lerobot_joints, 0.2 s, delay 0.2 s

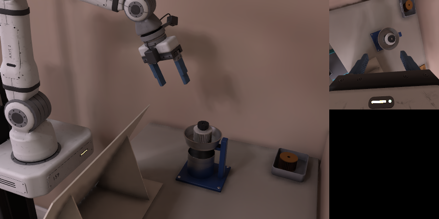R joints -10 -2 107 6 53 112, 526 101 1154, 37 15 -92, 91 -28 32, 80. Torso joints 442. Base. Camera 846 -726 1499, -35 83 -44, 92 39 1
{"j1.pos": -10.0, "j2.pos": -2.3, "j3.pos": 106.7, "j4.pos": 6.0, "j5.pos": 52.8, "j6.pos": 112.2, "grip.pos": 73, "t1.pos": 442.5, "forward.pos": 0.0, "left.pos": 0.0, "turn_left.pos": 0.0}

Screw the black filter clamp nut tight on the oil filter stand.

{"done": true}
